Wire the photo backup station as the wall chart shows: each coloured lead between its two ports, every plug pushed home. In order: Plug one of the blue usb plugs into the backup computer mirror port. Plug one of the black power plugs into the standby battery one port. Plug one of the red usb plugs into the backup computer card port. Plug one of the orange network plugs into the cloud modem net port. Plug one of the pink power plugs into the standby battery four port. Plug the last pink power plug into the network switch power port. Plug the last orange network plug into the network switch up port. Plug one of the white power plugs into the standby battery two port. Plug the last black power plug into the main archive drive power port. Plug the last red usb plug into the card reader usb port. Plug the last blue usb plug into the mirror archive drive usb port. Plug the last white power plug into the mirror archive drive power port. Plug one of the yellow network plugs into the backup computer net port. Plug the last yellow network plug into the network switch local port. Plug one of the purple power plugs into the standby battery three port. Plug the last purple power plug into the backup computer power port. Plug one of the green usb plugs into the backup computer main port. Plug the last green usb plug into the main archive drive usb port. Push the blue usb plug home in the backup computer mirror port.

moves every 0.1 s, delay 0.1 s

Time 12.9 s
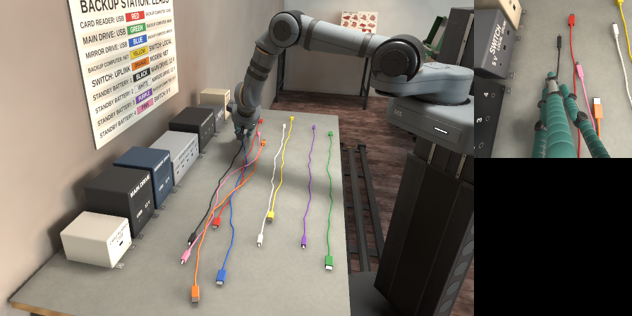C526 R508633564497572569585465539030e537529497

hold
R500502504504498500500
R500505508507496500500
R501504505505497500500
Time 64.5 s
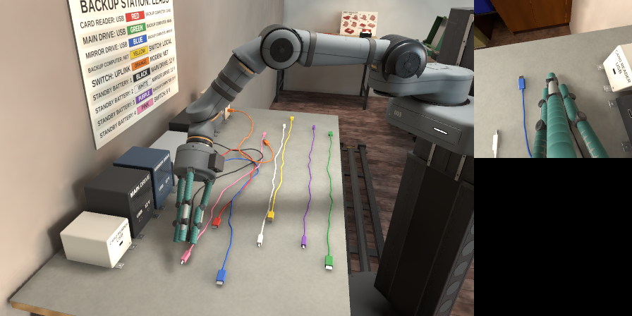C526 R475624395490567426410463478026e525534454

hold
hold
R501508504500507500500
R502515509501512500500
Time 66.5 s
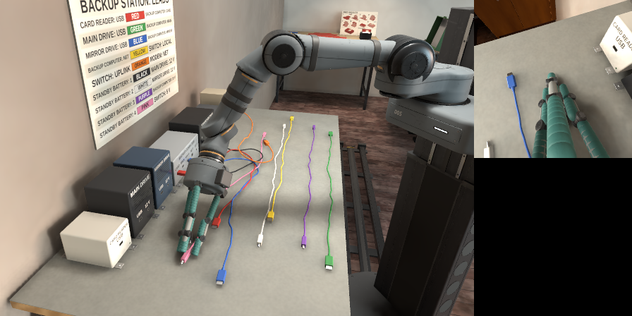C526 R475634398478567429407463493026e526537453

R500505498
R498504498
hold
hold
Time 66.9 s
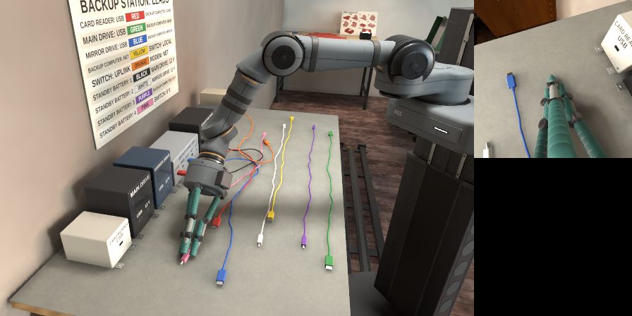C526 R475634398478567429407463493014e526538452

hold
R500489501500501500500
R502475504500503500500
R505470512500507500500
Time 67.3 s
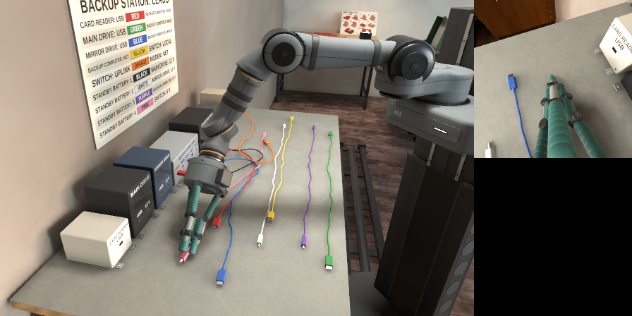C526 R475631398477567429407462495013e527536452

R509472520499511500500
R512477527499514500500
R514481531500517499500
R515484533500518499500
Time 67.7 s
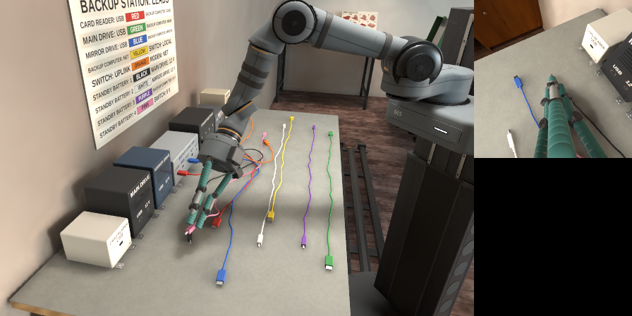C526 R479620408464566434408462512013e532520454

R516487533500518500500
R515492534500519500500e525485506
R515497534500519499500
R515500534500519499500
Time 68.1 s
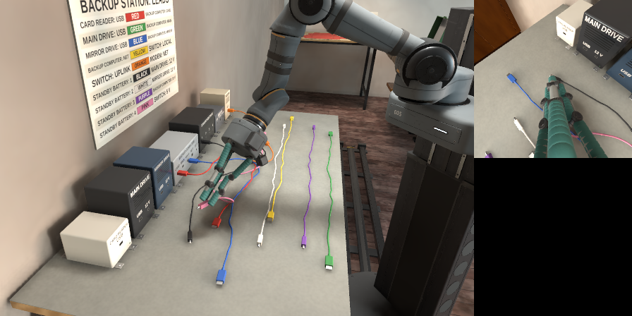C526 R486615422447566447415462538013e542510458

R514500535500519500500
R513501535500519500500
R512500534501520500500
R507500533501520499500
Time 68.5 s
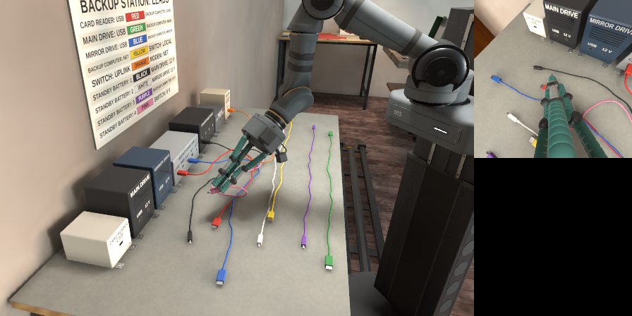C526 R493615437434566464429463560013e550508461

R503500533500519499500
R500501532500519500500
R498501532500520500500
R498500531501520500500
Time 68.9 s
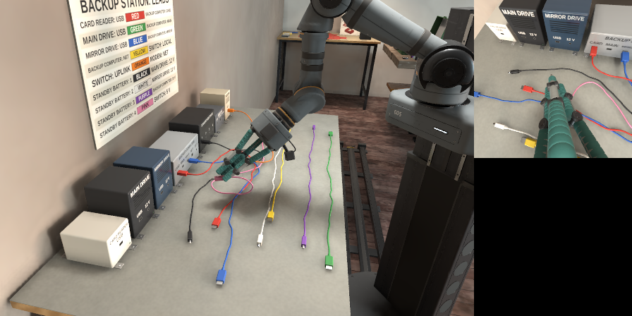C526 R494615451427567484449463578013e555507461

R499500531501520500500
R499500532500520500500
R498500533500519500500
R499500536500519500500
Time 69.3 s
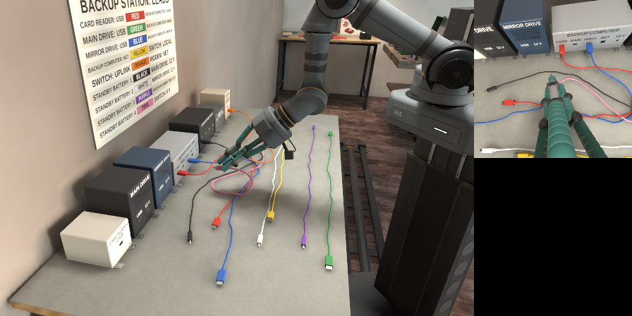C526 R494615465426567506474463589013e557507459

R500500539501518500500
R501500545501517500500
R503500550500517500500
R504500554500516500500
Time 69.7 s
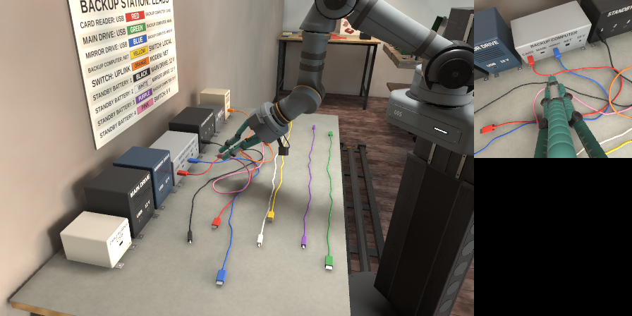C526 R494615483430567525498463593013e557508460

R504499555500515500500
R504499555500515500500
R504500554501514500500
R505500554501508500500
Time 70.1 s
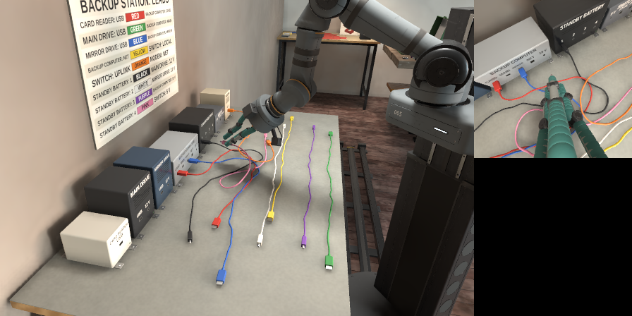C526 R496615507437567540519464591013e556508470

R505499553
R506499554500495500500
R506499552500488500500
R506500552499485500500
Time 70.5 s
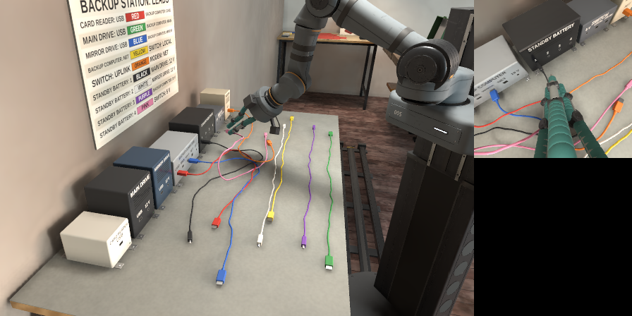C526 R498615531438567541519462591013e558509485

R506500551499485501500
R505500550499485501500
R504500547500485500500
R497504540500488500500
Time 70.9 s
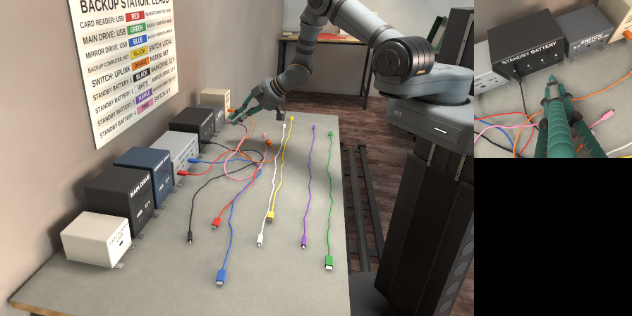C526 R501615553430567526499463593013e564511511

R489508530500492501500
R483509518500496501500
R483507507500498500500
R488504501
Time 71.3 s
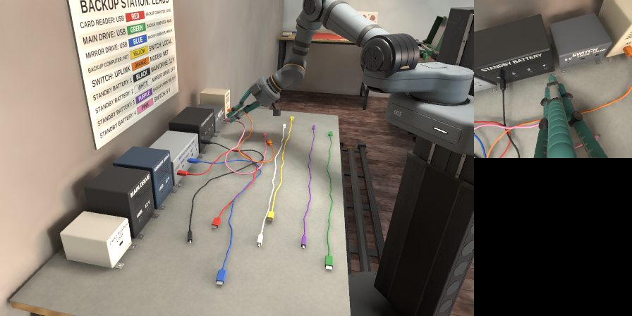C526 R496618565428567518489463592013e564516527

R494501500
hold
hold
hold
R496508497500499500500
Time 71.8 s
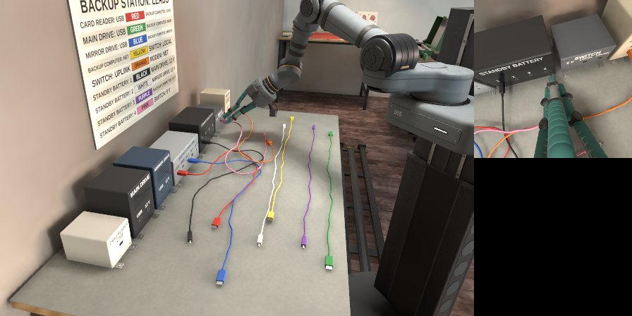C526 R494619565428567518489463592013e562517527

R492516496
R490518496500499500500
R491515496
R493509498
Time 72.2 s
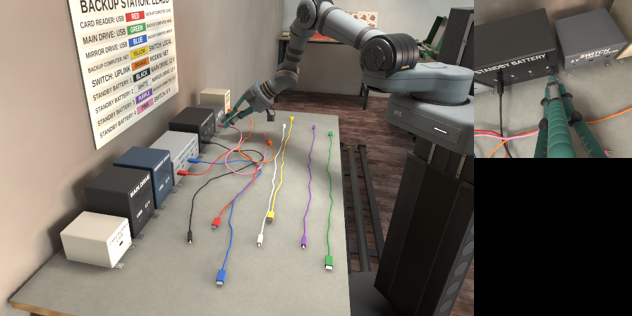C526 R491624564428567517488463592013e559522528

R493505499
R493502500
R494501502
R494500502
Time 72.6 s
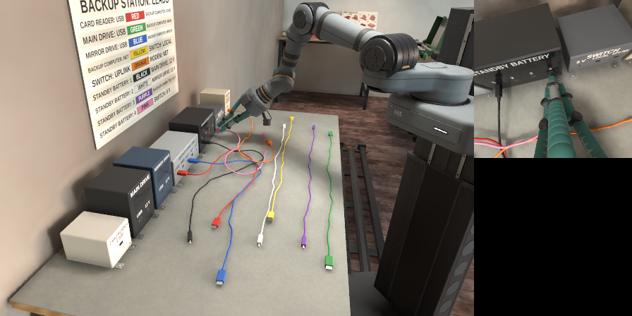C526 R488627563428567517487463592013e557525527

R494499502
R492499502
R490500502
R488500503
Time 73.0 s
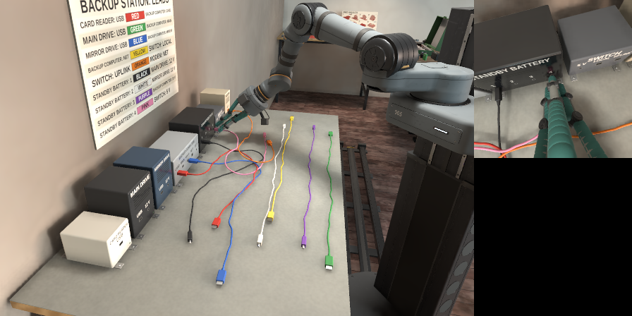C526 R486627564428568517487464592013e556526528

R487500503
R487500503
hold
hold
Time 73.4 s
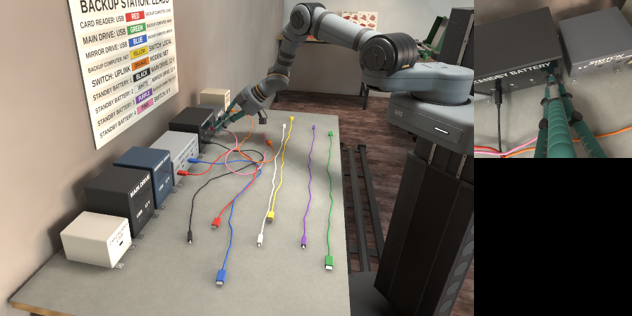C526 R485627564429568517487464593013e554526528

R496500501
R501500499
R502499499
hold
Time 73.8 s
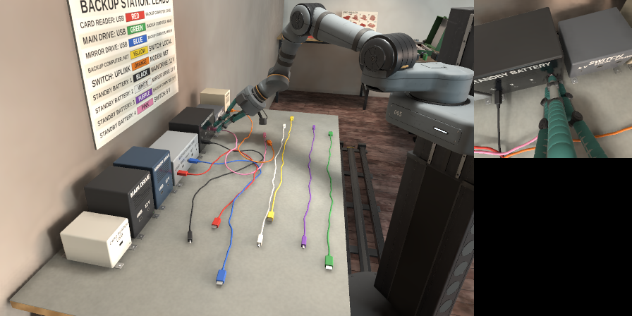C526 R485627564428567517488463592013e555526527

hold
R502499499500500500511
hold
hold
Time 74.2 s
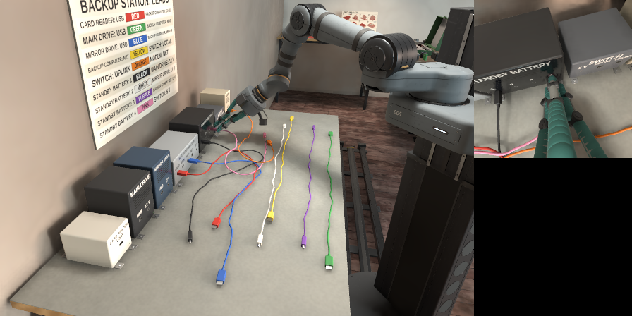C526 R485627564428567517488463592014e555526527

hold
hold
hold
R500500500
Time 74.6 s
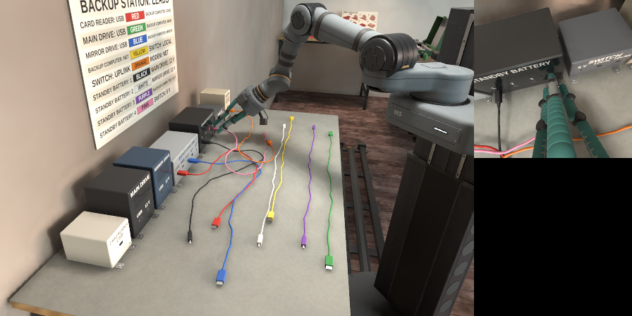C526 R485627564428567517488463592024e555526527

hold
hold
R510491498
R520481496
R524476496500502500500
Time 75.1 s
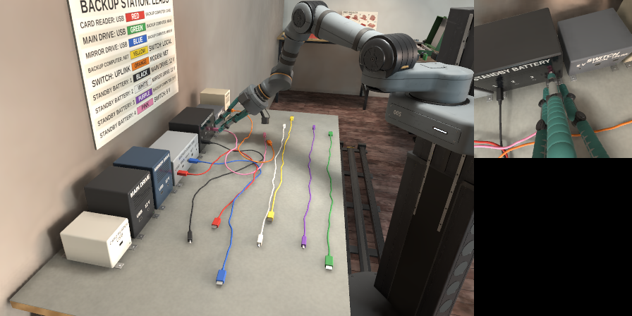C526 R488624563428567517488463592024e556524527

R523479496500504500500
R520485498500509500500
R518491501500514500500
R517495502500517500500
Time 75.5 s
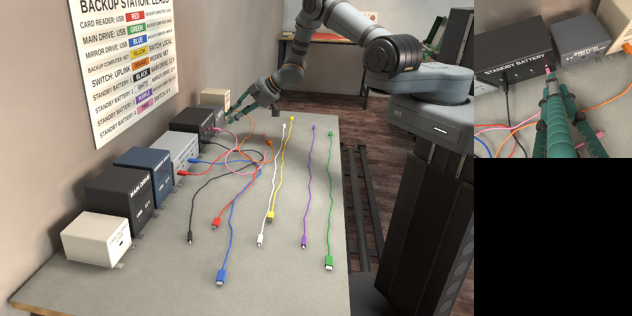C526 R497616562430567525497463593024e562515523

R517497503500518500500
R517499504500519500500
R517499504500519500500
R517500503500519500500
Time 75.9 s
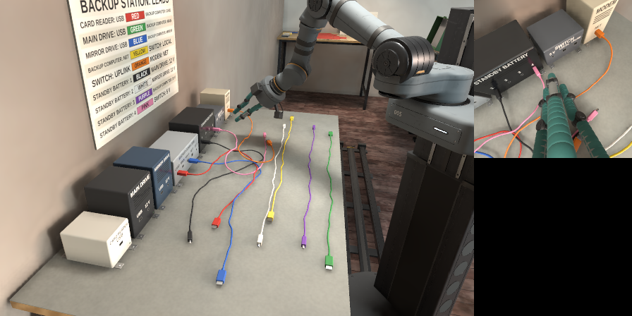C526 R505615563438567542522463590024e564513512

R516500504500519499500
R516500504500520499500
R516499503501520500500
R517500503501519500500
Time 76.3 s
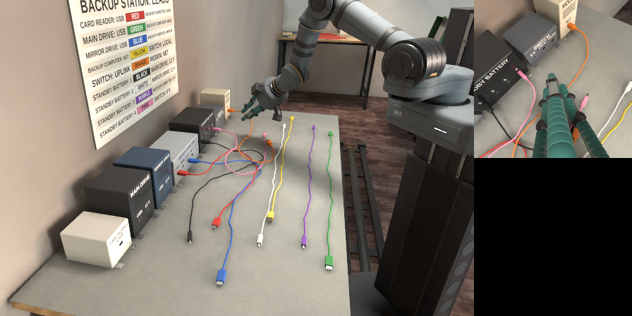C526 R512615565452567557546464581024e563512503

R517500503500519499500
R516501503500520499500
R516502502500520499500
R516505501500519499500
